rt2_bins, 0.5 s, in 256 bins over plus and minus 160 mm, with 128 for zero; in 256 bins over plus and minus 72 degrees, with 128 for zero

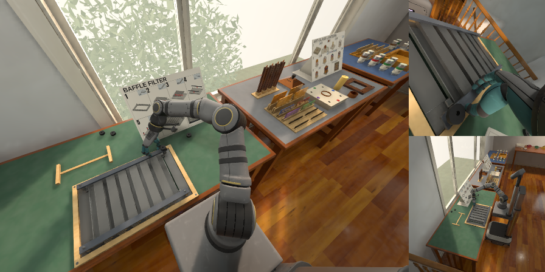R 489 115 53, 0 0 -100, -27 96 0, 33, tips 12 18 104, 21 64 106, 6 64 105. Base. Camera 7 120 651, 56 -33 -76, -51 -86 0

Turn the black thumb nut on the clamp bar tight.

0 120 97 126 128 128 135 182 130 131 129 128 122 128 128 124 128 128 128 128
